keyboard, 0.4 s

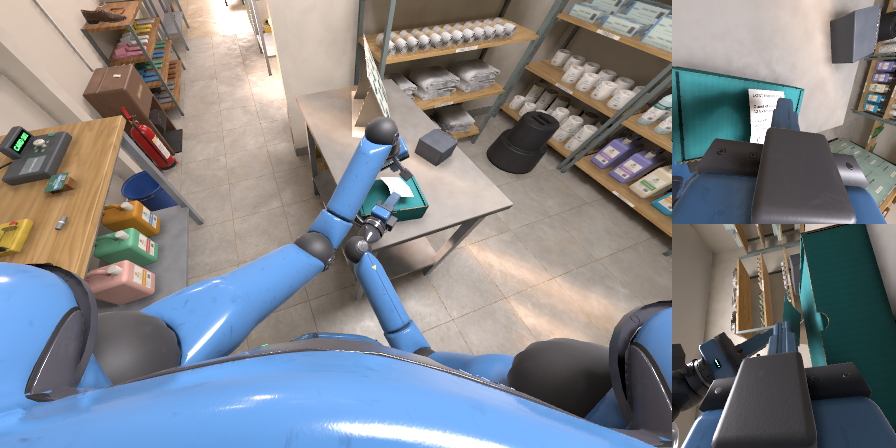R 187 553 456, 56 0 83, 0 100 0, 0. L 189 512 551, 37 83 41, 87 -47 16, 0. Base. Camera 669, 0 84 54, 100 0 0

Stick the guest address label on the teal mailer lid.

R> f3 L> a1 f7 w1
